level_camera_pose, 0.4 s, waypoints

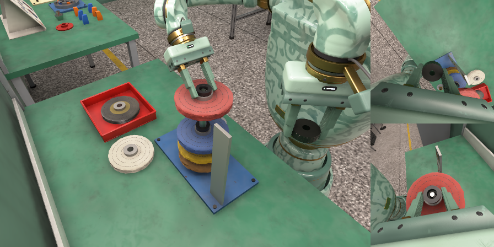R 31 391 520, 36 68 -64, -87 -1 -50, 45. L 196 328 314, 1 100 0, -99 1 16, 45. Base. Camera 675, -2 70 72, 100 4 0
R508598380536568436413499450045 L549582329501600500401501516045 B500500500

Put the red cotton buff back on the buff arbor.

R508615380537568436414499449034 L549582328501600500401501516035
